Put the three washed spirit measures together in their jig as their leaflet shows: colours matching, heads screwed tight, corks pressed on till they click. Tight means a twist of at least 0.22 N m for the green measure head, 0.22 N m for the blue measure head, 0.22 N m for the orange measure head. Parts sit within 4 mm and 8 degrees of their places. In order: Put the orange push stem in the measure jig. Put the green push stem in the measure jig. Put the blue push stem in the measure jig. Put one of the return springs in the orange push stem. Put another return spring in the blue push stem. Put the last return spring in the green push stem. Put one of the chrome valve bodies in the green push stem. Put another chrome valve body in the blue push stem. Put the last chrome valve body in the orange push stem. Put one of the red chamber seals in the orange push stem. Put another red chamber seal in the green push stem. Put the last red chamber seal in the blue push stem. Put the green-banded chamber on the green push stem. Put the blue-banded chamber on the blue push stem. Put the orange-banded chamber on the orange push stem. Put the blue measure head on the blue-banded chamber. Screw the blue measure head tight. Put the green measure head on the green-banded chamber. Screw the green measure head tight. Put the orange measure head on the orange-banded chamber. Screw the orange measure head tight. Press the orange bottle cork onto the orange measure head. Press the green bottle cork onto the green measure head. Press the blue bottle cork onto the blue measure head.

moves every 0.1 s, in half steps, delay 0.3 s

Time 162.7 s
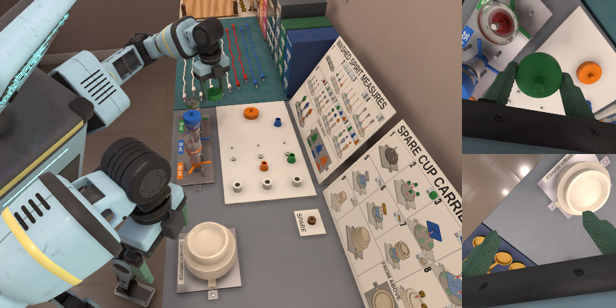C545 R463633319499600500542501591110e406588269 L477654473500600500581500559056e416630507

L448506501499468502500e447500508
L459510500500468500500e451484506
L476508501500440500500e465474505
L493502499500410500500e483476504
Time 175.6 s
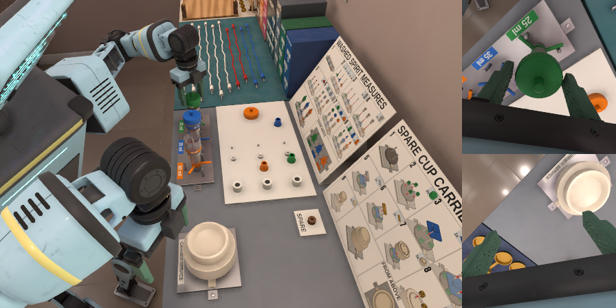C545 R462632319499600500542501591110e406588268 L460660473500600500564500577065e396627510

L500500500500390500500
L500500500500390500500
L500500500500392500500
L500500500500392500500e499494502
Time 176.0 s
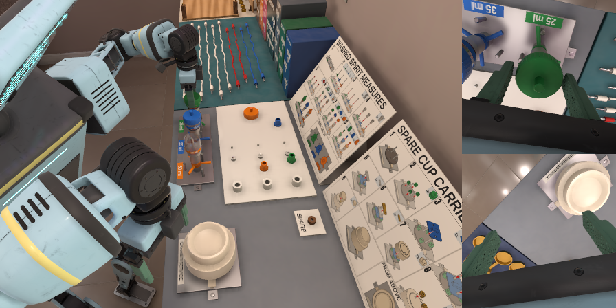C545 R462632319499600500542501591110e406588269 L460660473500600500487500599065e396626510

L500500500502392501500
L500500500503392500500
L500500500501390498500e496494499
L500500500501390498500
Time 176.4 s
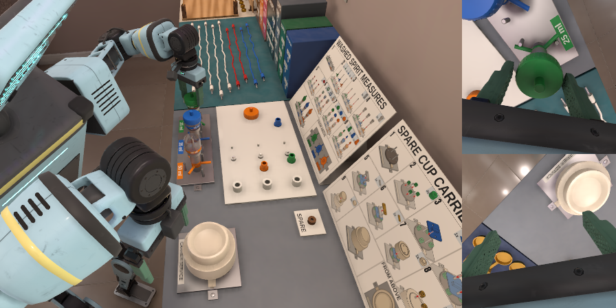C545 R462632319499600500542501591110e406588269 L460660473500600499413500549065e395625510

L498500499500390500500
L500500500500398500485e500494500
L500500500500436500500
L500500500500476500500
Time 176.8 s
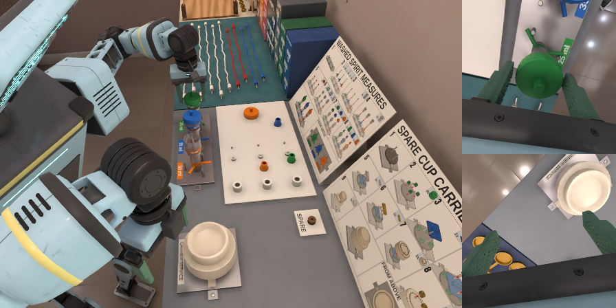C545 R462633319499600500542501591110e406588268 L460660473500600500402500478065e395624510

hold
L500500500500500500500
hold
L500500500500500500490
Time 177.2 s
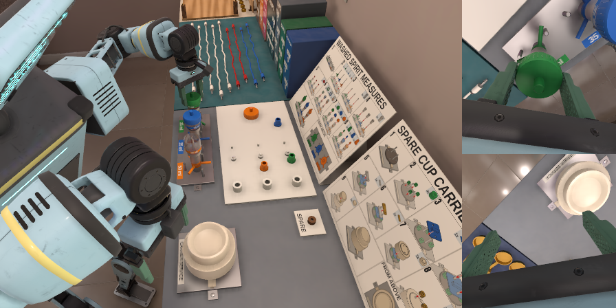C545 R462632319499600500542501591110e406588269 L460660473500600500425500434056e395623510

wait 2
L500500500500546500500
L500500500500592500500
L500500500500610500500e501502498
L500500500499610502500
L500500500499610502500
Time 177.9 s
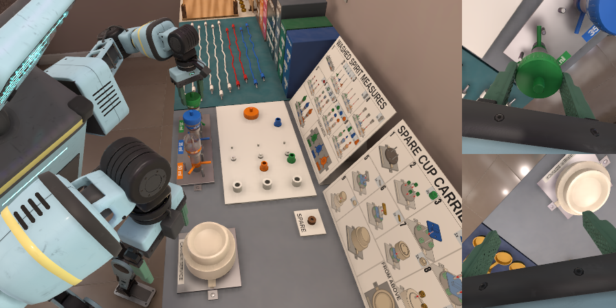C545 R462632319499600500542501591110e406588268 L460660473500600500412500453056e395623510

L500500500499610502500e500502500
L500500500500610500500
L498502499500610500500
L500500500499608502500
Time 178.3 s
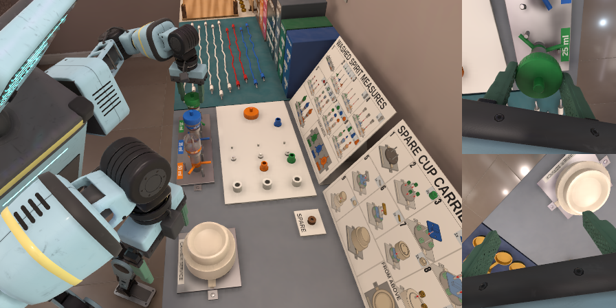C545 R462632319499600500542501591110e406588268 L460660473500600500406500534056e395625510

L500500500499608502500e499500502
L500502500499610502500
L498502499500610500500
L500500500500610500500
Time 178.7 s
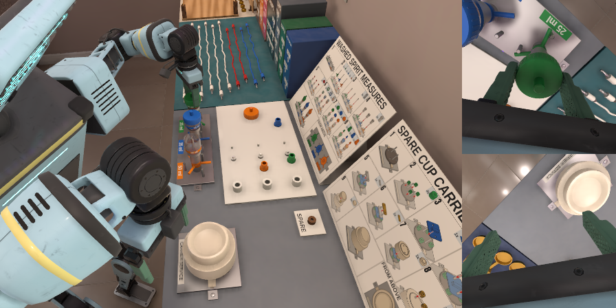C545 R462632319499600500542501591110e406588269 L460660473500600500461500592056e396626510

L500500500499610502500e499500502
L500502500499608502500
L500502500500610500500
L500500500500610500500
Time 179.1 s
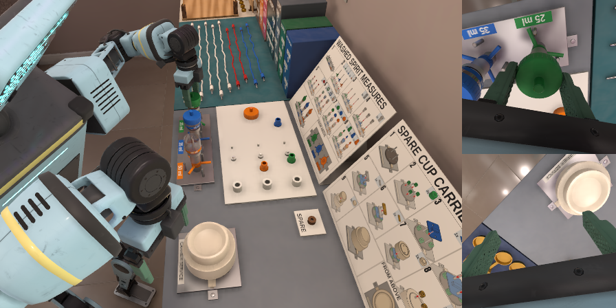C545 R462632319499600500542501591110e406588269 L460660473500600500543500590056e396627510

L500500500499610502500e503500500
L500500500500610500500
L498500499500610500500
L500500500500610500500
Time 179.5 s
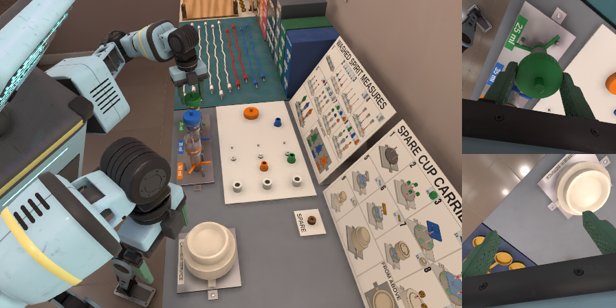C545 R462632319499600500542501591110e406588269 L460660473500600500595500530056e396627510

L500500500500610500500e500498500
L500500500500610500500
L500502500500610500500
L500502500500610500500
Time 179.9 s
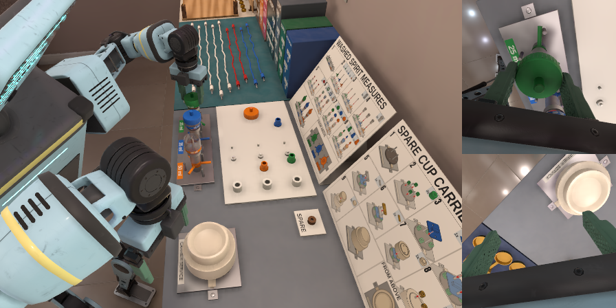C545 R462632319499600500542501591110e406588269 L460660473500600500581500441056e396628510

L500502500500610500500e497500500
L500502500499610502500
L500502500499602502510
L500500500500562500500
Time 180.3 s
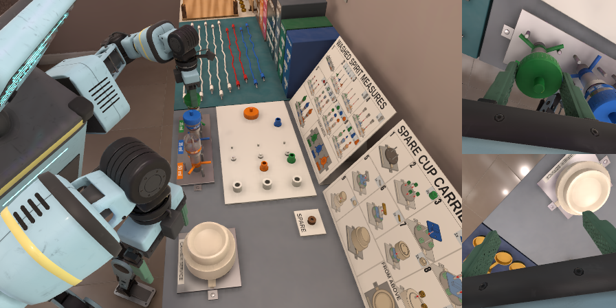C545 R462632319499600500542501591110e406588269 L460660473500600500521500402056e397629510

L500500500500512500500
L500500500500456500500
L500500500500412500500e496494502
L500500500500394500500
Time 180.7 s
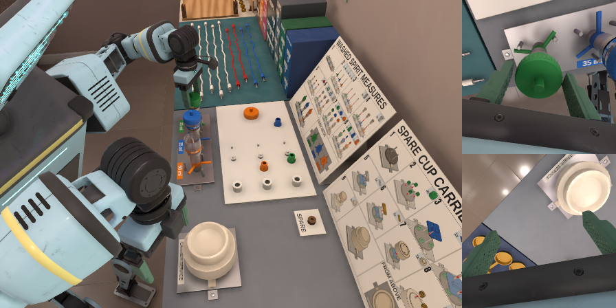C545 R462632319499600500542501591110e406588268 L460660473500600500464500407066e397629509

L500500500500390500500
L500500500500392500500
L500500500502390501500e497494503
L500500500502390501500
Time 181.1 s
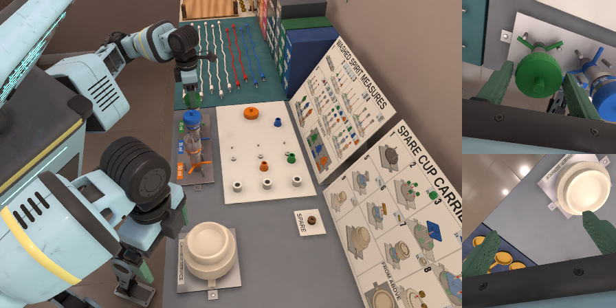C545 R462632319499600500542501591110e406588269 L460660473500600500527500404066e396629510

L500500500501390498500
L500500500501392498500e497494500
L500500500500390500500
L500500500500392500500
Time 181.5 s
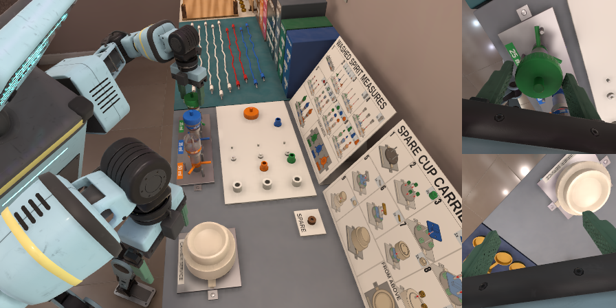C545 R462632319499600500542501591110e406588268 L460660473500600500589500455066e396628510

L500500500500392500500e499492502
L500500500500392500500
L500500500500390500500
L500498500500390500500
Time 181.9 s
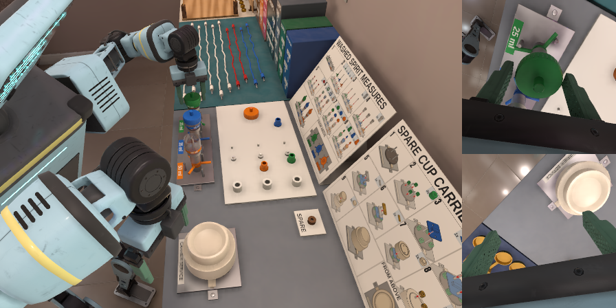C545 R463633319499600500542501591110e406588268 L460660473500600500589500545066e396627510

L500500500500392500500
L500500500500392500500e497492500
L500500500500390500500
L500502500502390501500
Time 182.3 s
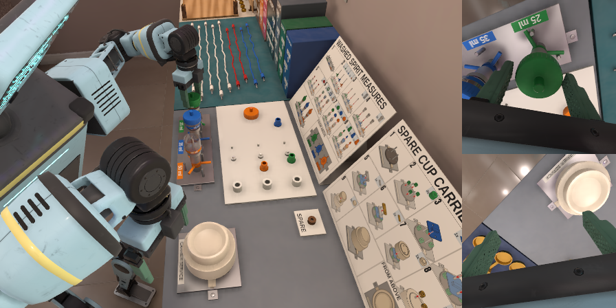C545 R462632319499600500542501591110e406588269 L460660473500600500537500593066e396627510

L500502500502390501500
L500500500501390498500e499494502
L500500500501392498500
L500500500500392500500
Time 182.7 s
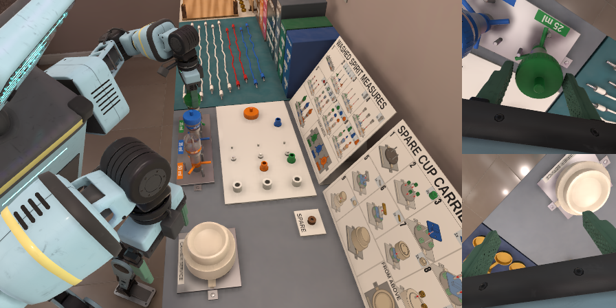C545 R462632319499600500542501591110e406588269 L460660473500600500447500585066e396626510

L500498500500390500500e498494499
L500500500500390500500
L500500500501392498500
L500500500501392498500e497496500
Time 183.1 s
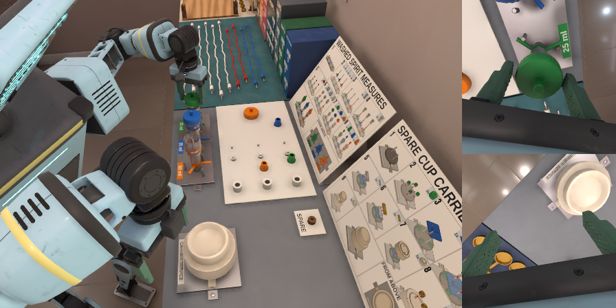C545 R462632319499600500542501591110e406588269 L460660473500600500404500529066e395625510

L500500500500398500484
L500500500500434500500
L500500500500474500500
hold
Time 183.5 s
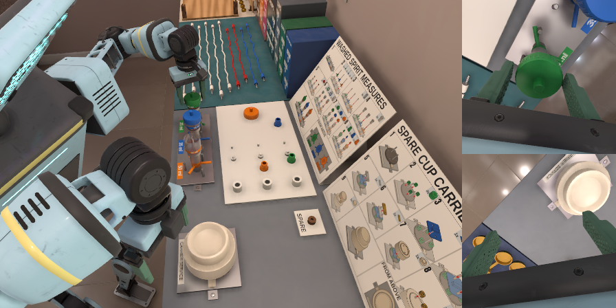C545 R462632319499600500542501591110e406588269 L460660473500600500413500450065e395624510

hold
L500500500500546500492e497494500
L500500500500592500500
L500500500500610500500
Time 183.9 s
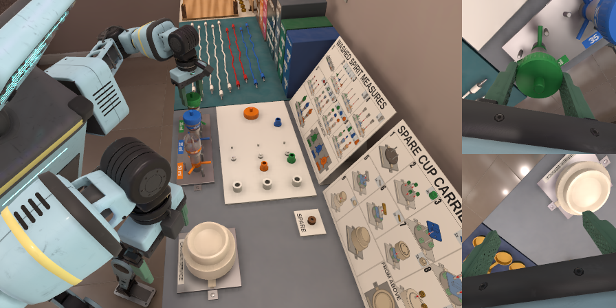C545 R462632319499600500542501591110e406588269 L460660473500600500425500433055e395624510

L500500500500612500500
L500500500499610502500
L500500500499610502500e500500500
L500500500499610502500
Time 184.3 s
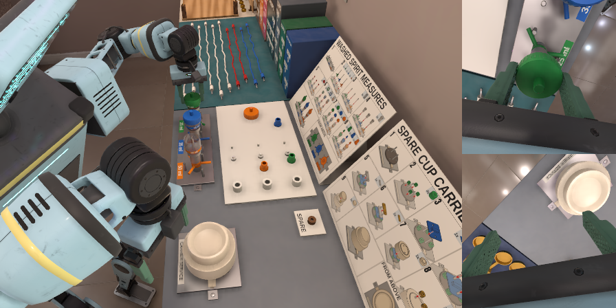C545 R462632319499600500542501591110e406588269 L460660473500600500400500503055e395624510

L498500499500610500500
L498500499500612500500
L500500500499610502500e499502502
L500500500499610502500
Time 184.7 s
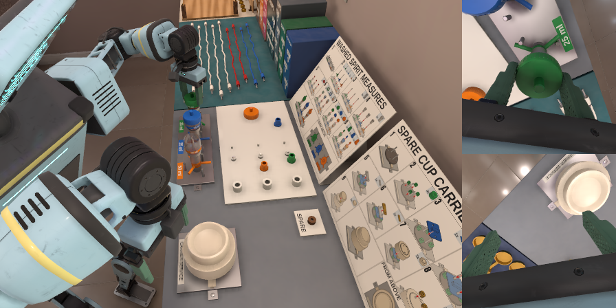C545 R462632319499600500542501591110e406588269 L460660473500600500427500568055e395625510

L500500500499610502500
L498500499499608502500e503500500
L498500499499610502500
L498500499500610500500
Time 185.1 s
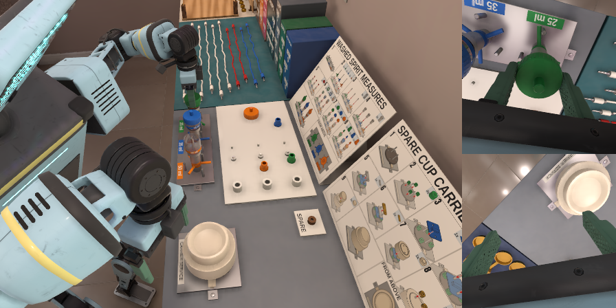C545 R462632319499600500542501591110e406588269 L460660473500600500502500600055e395626510

L500500500500612500500
L500500500499610502500e503498500
L500500500500610503500
L500500500500610500500
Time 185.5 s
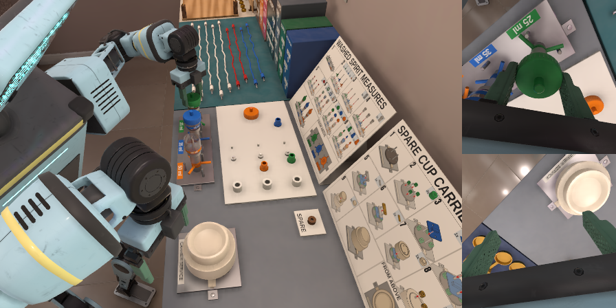C545 R462632319499600500542501591110e406588269 L460660473500600500575500566055e396627510

L499500502500610500500
L499500502500610500500e497500500
L500500500500608500500
L500500500500610500500
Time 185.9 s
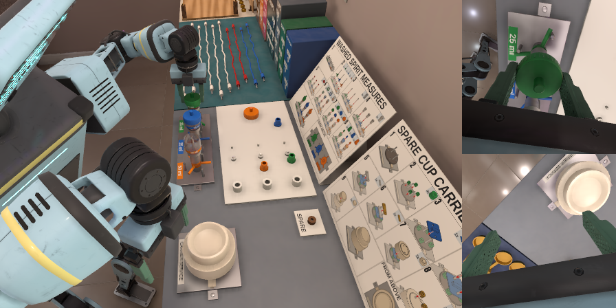C545 R462632319499600500542501591110e406588268 L460660473500600500598500478055e396628510

L500500500500610500500
L500500500500610500500e500502500
L500500500500610500500
L500500500500610500500
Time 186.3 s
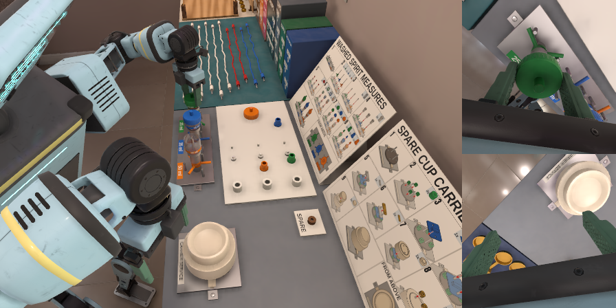C545 R462632319499600500542501591110e406588268 L460660473500600500549500413055e396629510

L500500500500602500511e500500500
L500500500500562500500
L500500500500512500500
L500500500500456500500
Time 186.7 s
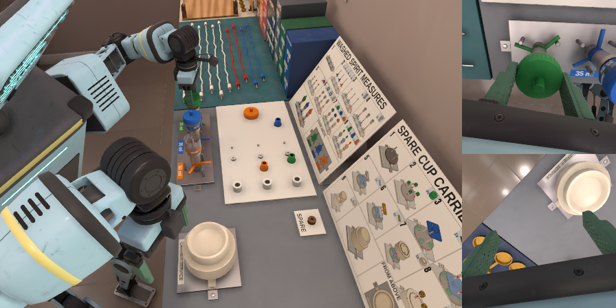C545 R462632319499600500542501591110e406588268 L460660473500600500480500402055e396629509

L500500500500412500500
L500500500500394500500e496494502
L500500500500390500500
L500500500500390500500
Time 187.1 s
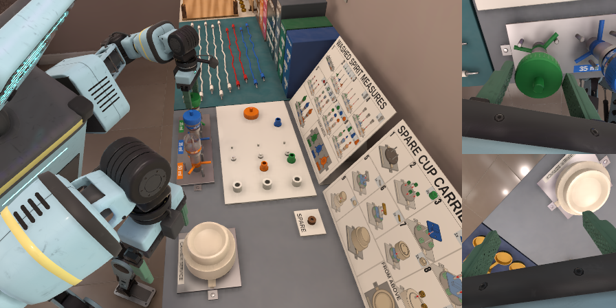C545 R462632319499600500542501591110e406588269 L460660473500600500496500400066e396629510

L500500500503390500500
L500500500502392501500e502494501
L500500500500392500500
L500500500501392498500
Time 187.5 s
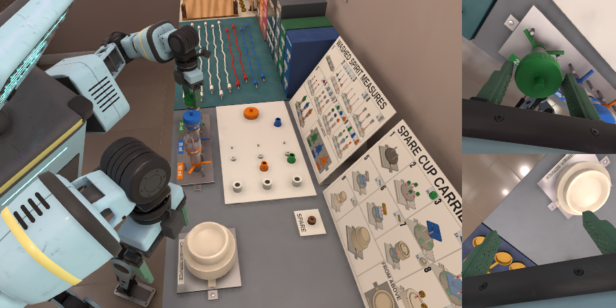C545 R462632319499600500542501591110e406588269 L460660473500600500564500423066e396628510

L500500500501392498500e497496500
L500500500500390500500
L500500500500390500500
L500500500500390500500e496494502
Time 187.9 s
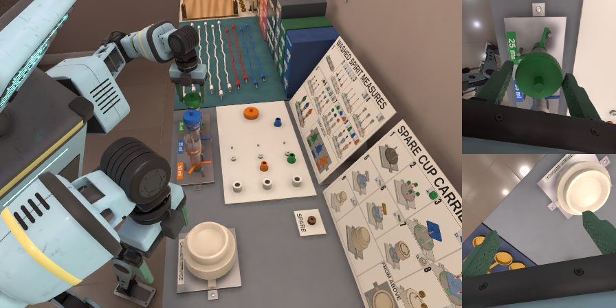C545 R462632319499600500542501591110e406588269 L460660473500600500600500494066e396628510

L500500500500390500500
L500500500500392500500
L500500500500392500500e500496500
L500500500500390500500
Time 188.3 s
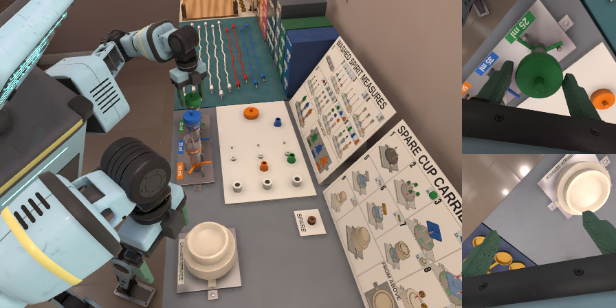C545 R462632319499600500542501591110e406588269 L460660473500600500571500570066e396627510

L500500500500390500500
L500500500500390500500e499490502
L500500500500390500500
L500500500500392500500
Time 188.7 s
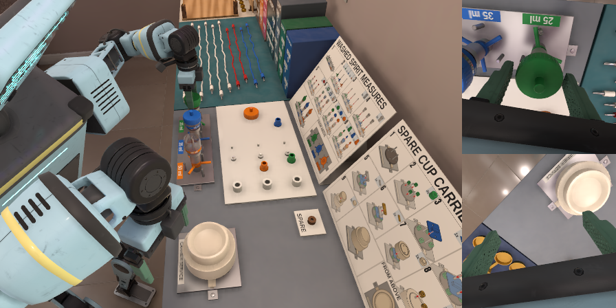C545 R462632319499600500542501591110e406588268 L460660473500600500497500600066e396626510

L500500500501392498500
L500500500503390500500
L500500500500390500500e500494503
L500500500500390500500
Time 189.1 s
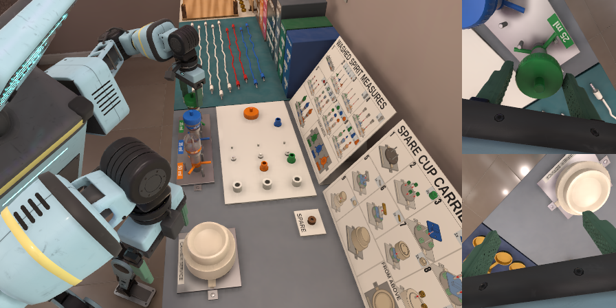C545 R462632319499600500542501591110e406588269 L460660473500600499424500565066e395625510

L500500500500392500500
L500500500500392500500e498492499
L500500500501398498479
L500500500501434498500
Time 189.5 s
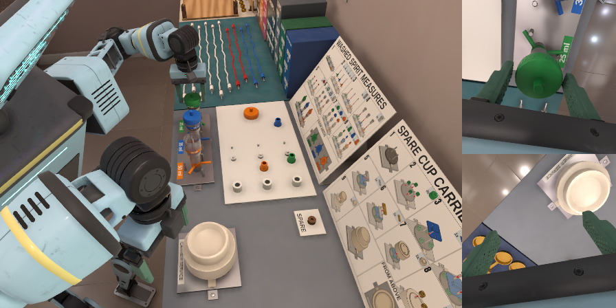C545 R462632319499600500542501591110e406588269 L460660473500600500401500488066e395624510

L500500500500476500500
hold
hold
hold
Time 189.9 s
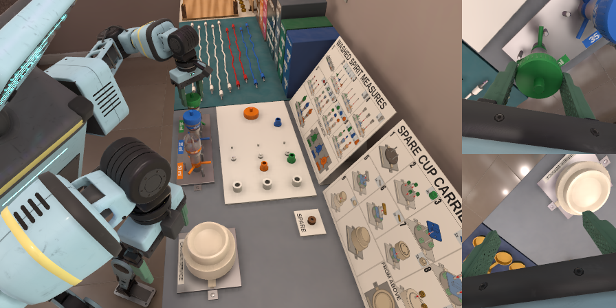C545 R462632319499600500542501591110e406588268 L460660473501600500425501434056e395623510

hold
L500500500500542500500
L500500500500584500500
L500500500500598500500e501498498
L500500500499600502500
L500500500499598502500
